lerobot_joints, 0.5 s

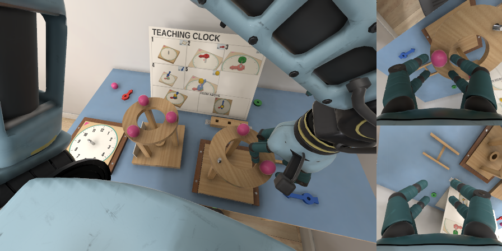R joints 129 42 -115 94 -62 91 94, 482 -202 250, 0 0 -100, -66 75 0, 40, tips 18 -29 131, 19 28 131, -19 27 130, -19 -28 131. L joints 148 -7 -109 104 -36 60 158, 280 -111 204, 8 -3 -100, 32 95 0, 38, tips 19 28 131, 19 -27 131, -19 -27 131, -19 27 131. Torso joints 542. Head 21 58. Camera 117 23 517, 49 19 -85, 36 -93 0
{"right_j1.pos": 129.1, "right_j2.pos": 41.9, "right_j3.pos": -114.9, "right_j4.pos": 93.5, "right_j5.pos": -62.1, "right_j6.pos": 91.3, "right_j7.pos": 94.3, "right_grip.pos": 36, "right_thumb_x.pos": 18.5, "right_thumb_y.pos": -28.6, "right_thumb_z.pos": 130.6, "right_index_x.pos": 18.6, "right_index_y.pos": 28.1, "right_index_z.pos": 130.9, "right_middle_x.pos": -18.6, "right_middle_y.pos": 27.1, "right_middle_z.pos": 130.3, "right_ring_x.pos": -18.6, "right_ring_y.pos": -27.7, "right_ring_z.pos": 130.7, "left_j1.pos": 148.3, "left_j2.pos": -7.2, "left_j3.pos": -109.0, "left_j4.pos": 103.6, "left_j5.pos": -36.4, "left_j6.pos": 60.3, "left_j7.pos": 158.1, "left_grip.pos": 34, "left_thumb_x.pos": 18.6, "left_thumb_y.pos": 27.6, "left_thumb_z.pos": 130.5, "left_index_x.pos": 18.6, "left_index_y.pos": -27.1, "left_index_z.pos": 131.0, "left_middle_x.pos": -18.6, "left_middle_y.pos": -26.8, "left_middle_z.pos": 131.2, "left_ring_x.pos": -18.6, "left_ring_y.pos": 26.9, "left_ring_z.pos": 131.4, "t1.pos": 542.0, "pan.pos": 21.3, "tilt.pos": 58.1}

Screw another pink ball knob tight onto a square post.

{"right_j1.pos": 129.1, "right_j2.pos": 42.0, "right_j3.pos": -114.9, "right_j4.pos": 93.6, "right_j5.pos": -62.2, "right_j6.pos": 91.2, "right_j7.pos": 94.3, "right_grip.pos": 36, "right_thumb_x.pos": 18.5, "right_thumb_y.pos": -28.4, "right_thumb_z.pos": 130.6, "right_index_x.pos": 18.6, "right_index_y.pos": 27.8, "right_index_z.pos": 130.9, "right_middle_x.pos": -18.6, "right_middle_y.pos": 27.4, "right_middle_z.pos": 130.4, "right_ring_x.pos": -18.6, "right_ring_y.pos": -28.0, "right_ring_z.pos": 130.8, "left_j1.pos": 149.4, "left_j2.pos": -7.7, "left_j3.pos": -109.8, "left_j4.pos": 103.5, "left_j5.pos": -35.0, "left_j6.pos": 60.1, "left_j7.pos": 161.5, "left_grip.pos": 29, "left_thumb_x.pos": 18.6, "left_thumb_y.pos": 22.6, "left_thumb_z.pos": 131.5, "left_index_x.pos": 18.6, "left_index_y.pos": -21.1, "left_index_z.pos": 131.0, "left_middle_x.pos": -18.6, "left_middle_y.pos": -20.9, "left_middle_z.pos": 131.2, "left_ring_x.pos": -18.6, "left_ring_y.pos": 19.9, "left_ring_z.pos": 131.4, "t1.pos": 542.4, "pan.pos": 21.3, "tilt.pos": 58.1}
